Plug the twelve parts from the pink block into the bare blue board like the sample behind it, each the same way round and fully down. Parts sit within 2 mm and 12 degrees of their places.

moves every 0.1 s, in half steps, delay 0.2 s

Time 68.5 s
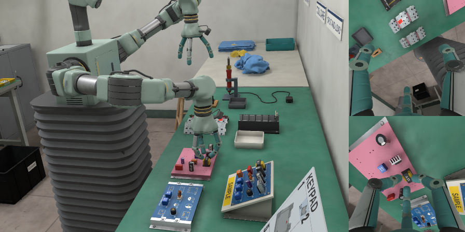C521 R517643523500600500527500404024t500480646i517510647m482510647e461567483 L516580627500600500474500403142t500582647i571459647m429459647e498537694

R498500500t500494500i506503500m495503500
R498506500
R498512500m497502500
R498518500
R498522500
R498522500
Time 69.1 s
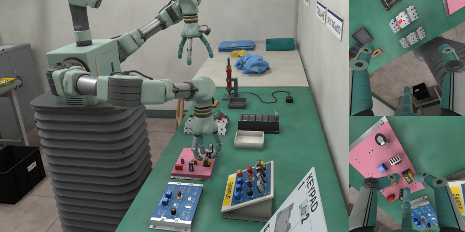C521 R517644523500600500527500404036t500474646i523513647m477513647e461569483 L516580627500600500474500403142t500582647i571459647m429459647e498537694

R498518500
hold
hold
hold
hold
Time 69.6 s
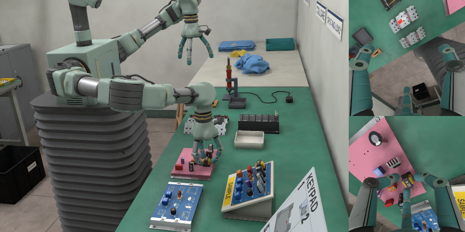C521 R517648523500600500527500404037t500474646i523513647m477513647e462571483 L516580627500600500474500403142t500582647i571459647m429459647e498537694

Rt500505500i495497500m505498500
hold
hold
Rt500505500i495497500m504497500
Rt500504500i495497500m504497500
Rt500505500i499500500m505497500
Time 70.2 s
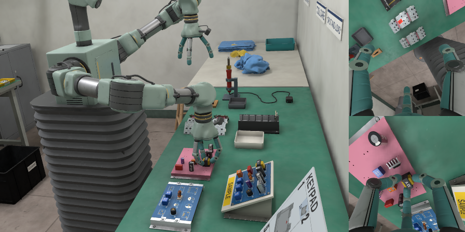C521 R517648523500600500527500404027t500479646i518511647m482511647e462571483 L516580627500600500474500403142t500582647i571459647m429459647e498537694

Rt500501499i496498498m503498498
Rm503499498
R498496500
R498492500i497498498
R495480497500510500500
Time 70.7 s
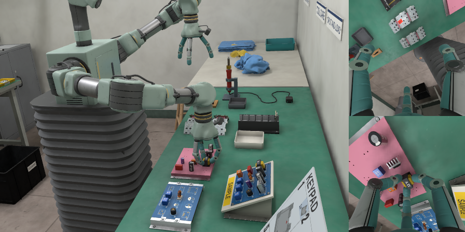C521 R517648523500600500527500404025t500480646i518510647m482510647e462571483 L516580627500600500474500403142t500582647i571459647m429459647e498537694

R493466489500524500500
R491458477500548500500
R486460466502572500500
R484468456502594500500
R483480451500612500500
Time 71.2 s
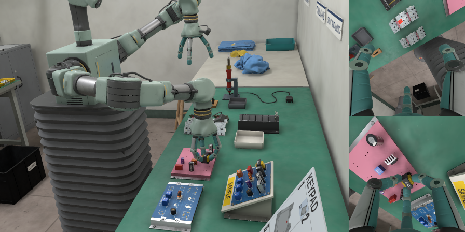C521 R516643520500600500504500400025t500480646i518510647m483510647e459568481 L516580627500600500474500403142t500582647i571459647m429459647e498537694

R479490445500622502500
R479496443500626500500
R479498443500628500500
R479498443500628500500
R479498443500628500500
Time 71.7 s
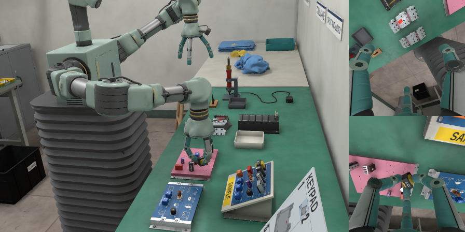C521 R512641509500600500427500432025t500480646i518510647m483510647e452570474 L516580627500600500474500403142t500582647i571459647m429459647e498537694

R481496443500628500500
R481498443498628500500
R481496443498628500500
R479498443500628500500
R479498445500628500500
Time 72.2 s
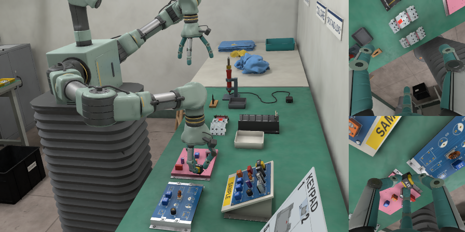C521 R509641497500600500402500519025t500480646i518510647m483510647e444574469 L516580627500600500474500403142t500582647i571459647m429459647e498537694

R479498445500624500500i497498499m503501499
R482496449500616500500
R484496456500600500500
R486496466500580500500
R491502477500554500500
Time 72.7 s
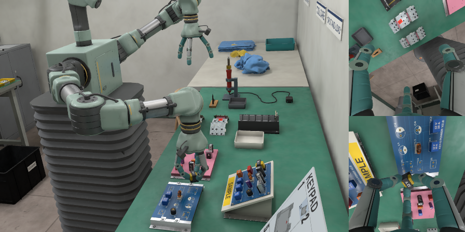C521 R505641485500600500451500587025t500480646i518510647m483511646e437578466 L515580627500600500474500403142t500582647i571459647m429459647e498537694

R493510489500530500500
R497514497
R498512500
R498508502
hold
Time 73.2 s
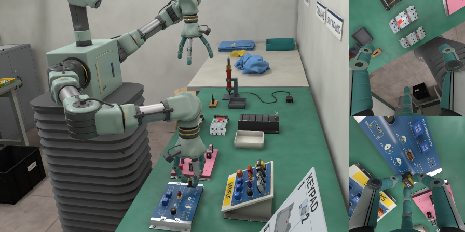C521 R504643482500600500474500596025t500480646i518510647m483511646e435580465 L516580627500600500474500403142t500582647i571459647m429459647e498537694

hold
Rm502499499
hold
hold
hold
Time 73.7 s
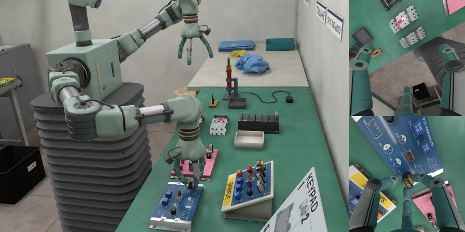C521 R504644483500600500473500596025t500480646i518510647m483510646e435580465 L516580627500600500474500403142t500582647i571459647m429459647e498537694

hold
hold
R498496502
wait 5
R498502502500502500500
R497506503
R497508503
R498508502
R498506500
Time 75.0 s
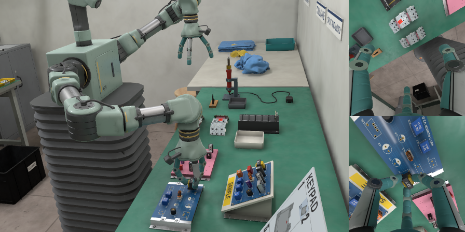C521 R504645483500600500474500597025t500480646i518510647m483510646e435581465 L516580627500600500474500403142t500582647i571459647m429459647e498537694

R498504500
R498504500
R498504502
R498504502
R498502502
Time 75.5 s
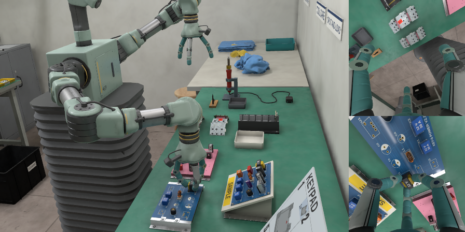C521 R504646483500600500474500597025t500480646i518510647m483510646e435582465 L516580627500600500474500403142t500582647i571459647m429459647e498537694

hold
hold
Ri497499499m501500500
Rt500501500i499500500
Rt500499500i501500500m499500500
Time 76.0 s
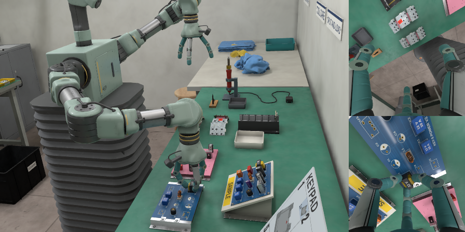C521 R504647483500600500474500597025t500480646i518510647m483510646e436582465 L516580627500600500474500403142t500582647i571459647m429459647e498537694

Rt500497500i502501500m498501500
R498494500t500496500i503502500m497502500
R498488500t500496500i503502500m497502500
R498474500t500498500
R497462505500498500500t500499500m498501500
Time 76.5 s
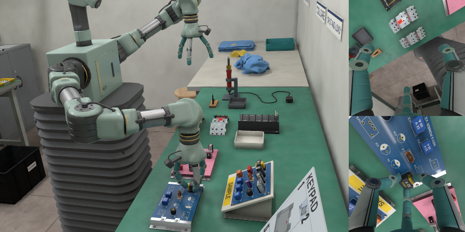C521 R504647483500600500474500597031t500476646i521512647m480512647e436582465 L516580627500600500474500403142t500582647i571459647m429459647e498537694

R493458516500484500500
R490462529500466500500
R484476547498442500500
R480486564500420500500
R475494581500400500500
